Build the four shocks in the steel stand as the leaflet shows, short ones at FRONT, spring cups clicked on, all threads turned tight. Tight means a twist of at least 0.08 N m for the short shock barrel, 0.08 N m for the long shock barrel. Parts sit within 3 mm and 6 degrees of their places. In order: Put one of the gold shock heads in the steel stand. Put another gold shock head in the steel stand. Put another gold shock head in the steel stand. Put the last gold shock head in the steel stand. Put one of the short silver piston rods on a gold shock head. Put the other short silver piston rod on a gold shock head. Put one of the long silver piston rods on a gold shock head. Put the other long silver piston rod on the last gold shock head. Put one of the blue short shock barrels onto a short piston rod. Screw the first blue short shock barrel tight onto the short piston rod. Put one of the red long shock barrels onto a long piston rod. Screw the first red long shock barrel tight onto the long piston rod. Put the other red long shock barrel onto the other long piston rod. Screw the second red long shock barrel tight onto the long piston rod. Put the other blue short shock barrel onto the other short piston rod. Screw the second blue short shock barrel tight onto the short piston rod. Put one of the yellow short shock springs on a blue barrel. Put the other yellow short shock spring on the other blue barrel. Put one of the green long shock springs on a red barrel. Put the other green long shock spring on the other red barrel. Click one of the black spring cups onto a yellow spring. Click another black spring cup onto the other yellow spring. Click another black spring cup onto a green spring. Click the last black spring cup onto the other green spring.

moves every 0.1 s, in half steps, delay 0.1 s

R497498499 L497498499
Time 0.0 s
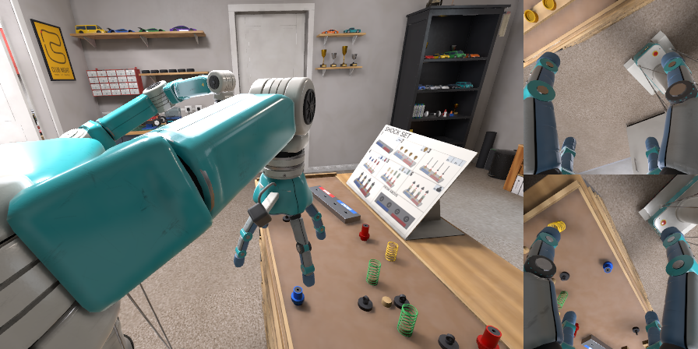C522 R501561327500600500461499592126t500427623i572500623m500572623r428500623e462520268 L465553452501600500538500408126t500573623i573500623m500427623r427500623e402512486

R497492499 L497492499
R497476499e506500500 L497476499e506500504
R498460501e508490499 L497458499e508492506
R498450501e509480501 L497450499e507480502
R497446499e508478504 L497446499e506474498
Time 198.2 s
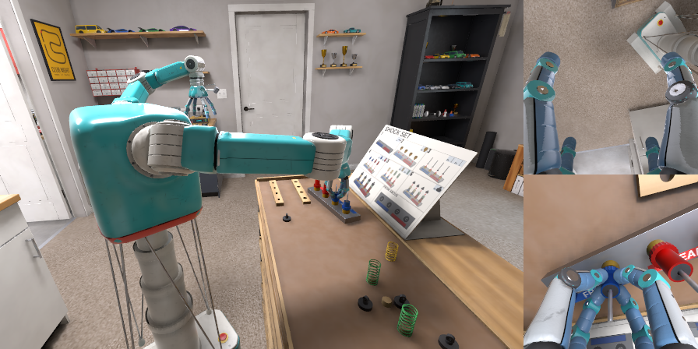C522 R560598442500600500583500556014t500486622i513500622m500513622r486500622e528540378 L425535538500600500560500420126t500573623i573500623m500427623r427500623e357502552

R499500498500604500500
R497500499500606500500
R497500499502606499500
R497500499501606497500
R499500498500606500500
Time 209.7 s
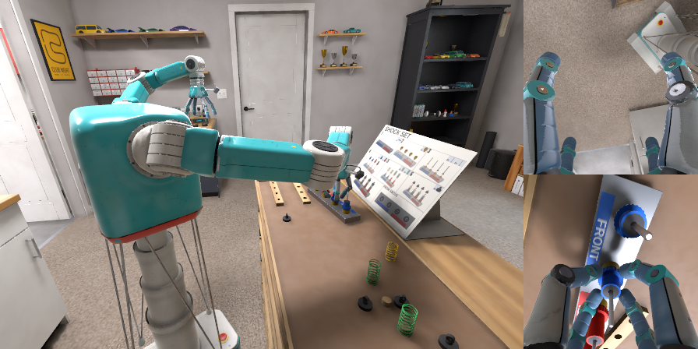C522 R560599442500600500401500511029t500479623i521500623m500522623r478500623e527545378 L425535538500600500560500420126t500573623i573500623m500427623r427500623e357502552

R500496500500394500500
R497496499500394500500
R497496499500394500500
R497498499498394501500
R499498498498394501500
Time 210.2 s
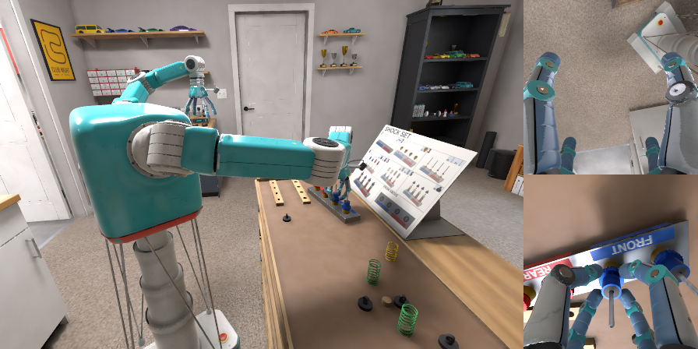C522 R560599442500600500437500423029t500479623i521500623m500522623r478500623e528543377 L425535538500600500560500420126t500573623i573500623m500427623r427500623e357502552

R500496500501394502500e500500500
R499496498501394502500
R497498499500394500500
R498496501500394500500
R500496500500396500500
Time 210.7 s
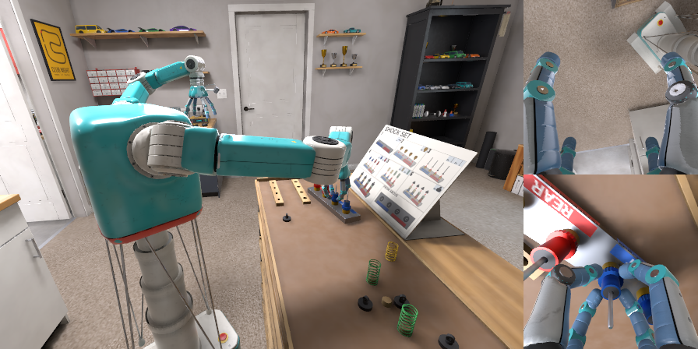C522 R560599442500600500530500405029t500479623i521500623m500522623r478500623e528543378 L425535538500600500560500420126t500573623i573500623m500427623r427500623e357502552

R499496498500394500500
R499498496500394500500
R499498498500392500500
R498496501500394500500
R498496501500394500500
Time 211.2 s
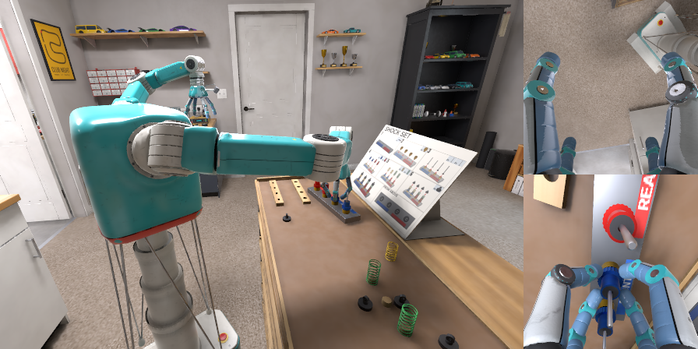C522 R560599442500600500596500473029t500479623i521500623m500522623r478500623e528541377 L425535538500600500560500420126t500573623i573500623m500427623r427500623e357502552

R499498498498394501500
R499498498498392501500
R498496501501392502500
R497496499501400502500
R499498498500440500500
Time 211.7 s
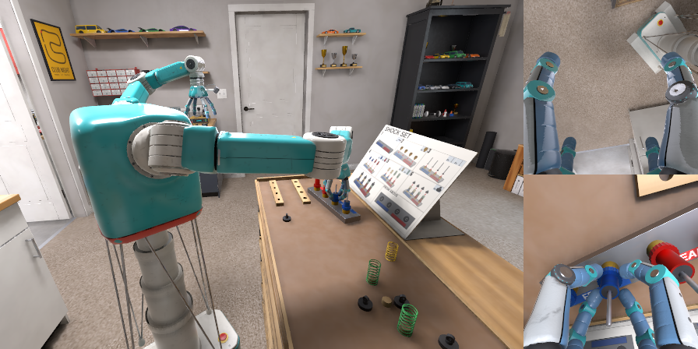C522 R560599442500600500576500565029t500479623i521500623m500522623r478500623e528540377 L425535538500600500560500420126t500573623i573500623m500427623r427500623e357502552

R499498498500478500500
R497498499500496500500
R497496499
Rt500505500i496500500m500496500r504500500
R500496500500504500500m500495500r505500500
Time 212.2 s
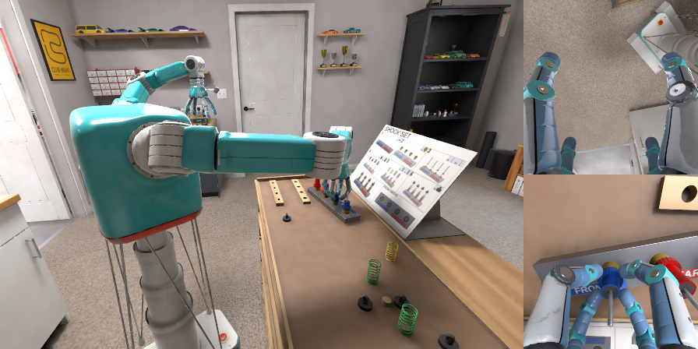C522 R560599442500600500562500578029t500479623i521500623m500521623r479500623e528540377 L425535538500600500560500420126t500573623i573500623m500427623r427500623e357502552

R500498500500508500500t500506500i495500500m500495500r505500500
R497498499500514500500t500502500i495500500m500495500r505500500
R497498499500526500500t500504498i496500498m500495498r505500498
R497500499500558500500t500508496i491500496m500490495r511500495
R498500501500590500500t500509496i490500495m500489494r511500494
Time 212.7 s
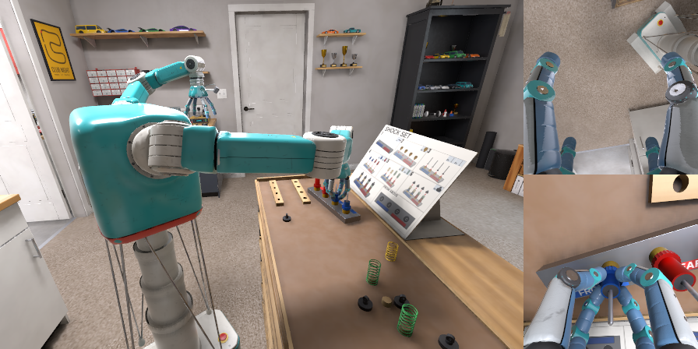C522 R560599442500600500575500566018t500485623i516500623m500516623r484500623e528540377 L425535538500600500560500420126t500573623i573500623m500427623r427500623e357502552

R498500501500604500500t500509496i489500495m500488494r512500494
R498500501500606500500t500509496i487500494m500487494r514500494
R497500499499606498500t500510495i486500493m500486493r515500493e497512499
R497500499501606497500t500511495i485500492m500484492r516500492
R498500501502606499500t500512494i484500491m500483491r517500491
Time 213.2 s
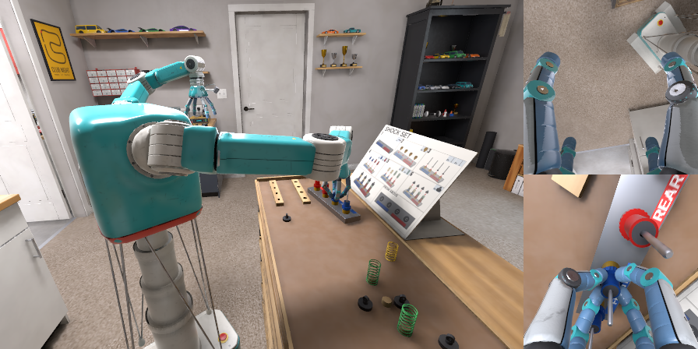C522 R560599442500600500597500477016t500486623i516500623m500516623r484500623e528541378 L425535538500600500560500420126t500573623i573500623m500427623r427500623e357502552

R500500500502606499500i482500491m500482490r518500490
R498500501500606500500t500513493i481500490m500481489r520500489
R498500501500608500500
R498500501502606499500
R497500499502606499500
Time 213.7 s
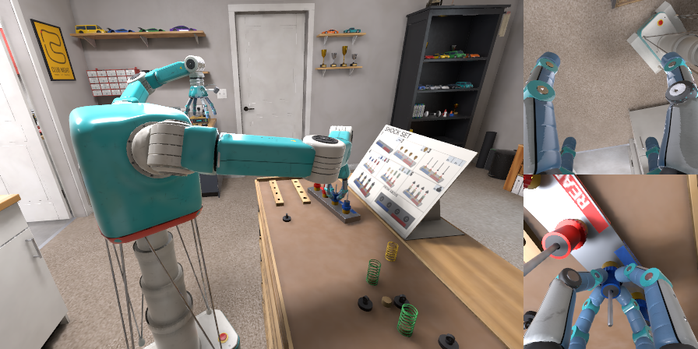C522 R560599442500600500533500406016t500486623i516500623m500516623r484500623e528542378 L425535538500600500560500420126t500573623i573500623m500427623r427500623e357502552

R498500501502606499500
R498500501500608500500
R498500501500606500500i482500490m500482490r519500490
R498500501500606500500
R498500501499606498500
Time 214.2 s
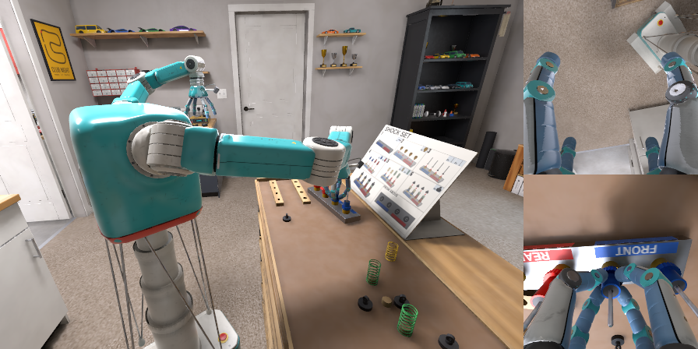C522 R560599442500600500439500421016t500486623i516500623m500516623r484500623e528543378 L425535538500600500560500420126t500573623i573500623m500427623r427500623e357502552

R498500501499606498500
R498500501502606499500
R499500498502606499500
R499500498500606500500
R498500501500606500500e497516503
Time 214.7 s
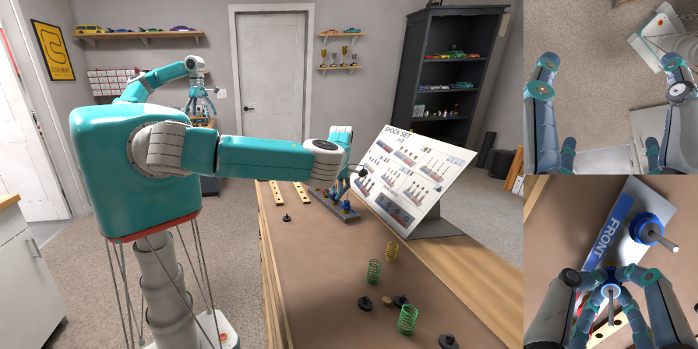C522 R560599442500600500400500507016t500486623i516500623m500516623r484500623e527545378 L425535538500600500560500420126t500573623i573500623m500427623r427500623e357502552

R498500501500608500500
R497500499499606498500
R497500499499606498500
R497500499500606500500
R497500499500608500500
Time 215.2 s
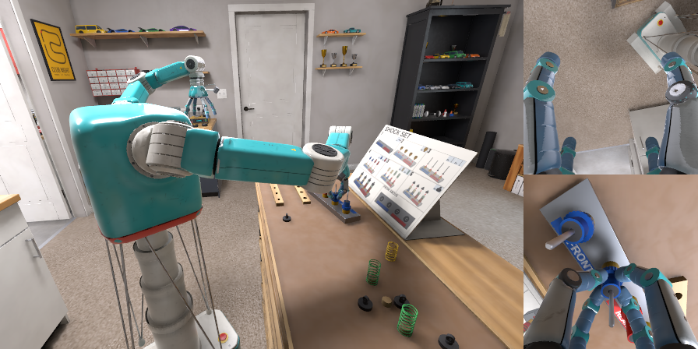C522 R560599442500600500451500587016t500486623i516500623m500516623r484500623e527547378 L425535538500600500560500420126t500573623i573500623m500427623r427500623e357502552

R497500499500598500500
R497500499500562500500
R497500499500524500500
hold
hold
